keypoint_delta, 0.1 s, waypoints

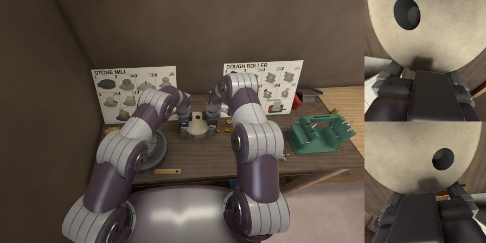R 148 777 512, 0 100 0, -7 0 100, 94. L 3 777 502, 0 100 -1, 7 -1 -100, 94. Base. Camera 796, 0 82 57, 100 0 0

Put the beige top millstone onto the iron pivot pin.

R493501500499500500502499500 L506498501503502502502500502 B501500500
